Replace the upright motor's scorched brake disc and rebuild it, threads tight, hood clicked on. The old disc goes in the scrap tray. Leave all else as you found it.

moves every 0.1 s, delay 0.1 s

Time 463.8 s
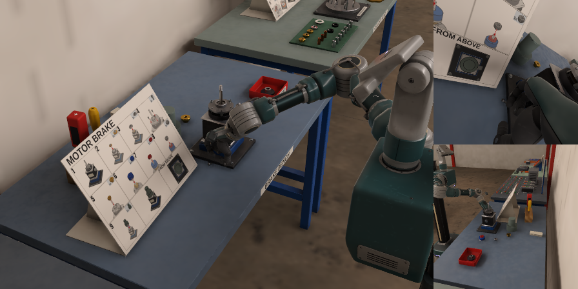C535 R498749581500600500438500579014t517525607i517565608m506543574r490540566l478539560e591681587

Rt500500499i500499500
Rt500502499i500497499m500500498r500500498l501500498
Rt500502500i500499500m499500500r499500500l501500500
Rt500501500i500499500
Ri500501500m500500501r500500501l500500501
Rt501501500i500501500
hold
Rt500501500
hold
Rt500500501i500500501
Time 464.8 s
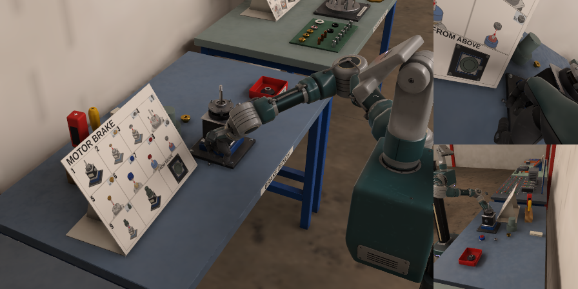C535 R498749581500600500438500579010t518529606i518565608m506543574r490540566l479539560e591681587

Rt500497505i498506508
Rt501484515i497520516
Rt501470517i498533515
Rt498468511i500532506
Rt499476503i501519500
Rt498487499
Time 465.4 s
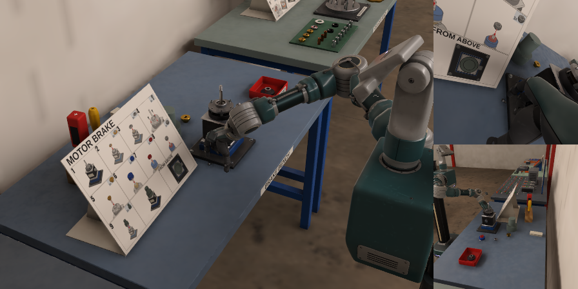C535 R498749581500600500438500579060t517497624i515601625m506543574r490540566l479539560e591681587

Rt498494499i500502500
hold
Rt499507501i500497501
Rt500513501i500492501
Rt500515501i500488501
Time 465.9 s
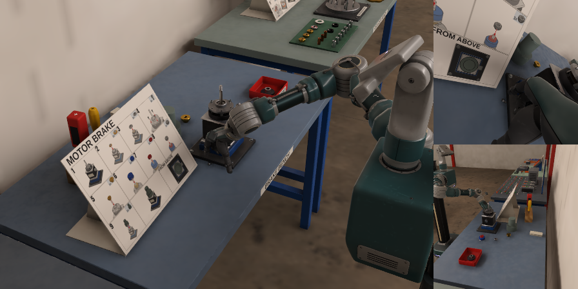C535 R498749581500600500438500579065t515493624i515602625m506543574r490540566l479539560e591681587

Rt500511500i500490500
Rt500511500
Rt500513500i500493499
Rt500512500i500489500
Rt500510500i500489500
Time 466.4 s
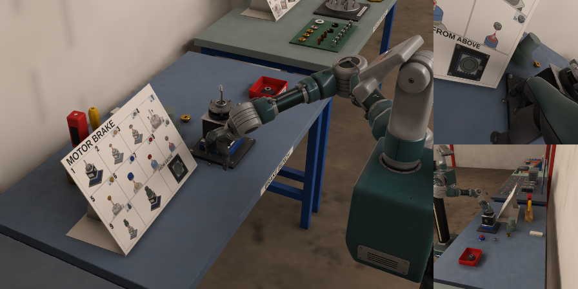C535 R498749581500600500438500579037t515513625i515587626m506543574r490540566l479539560e591681587

Rt500509500i500488500
Rt500508500i500488500
Rt500509500i500488500
Rt500510500i500488500
Rt500504499i500495499m500500499r500500499l500500499
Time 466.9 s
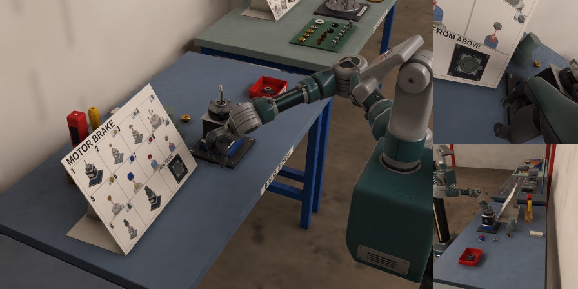C535 R498749581500600500438500579014t515527625i516568626m506543574r490540566l479539560e591681587

Rt500500499i500498500m500501500r500500499l500501500
Rt500500499i500499500r500500501
Rt500504499i500495499m500500499r500500499l501500500
Rt500498501i500499500m500499500r499500500
Rt500502501i500499500r500500501
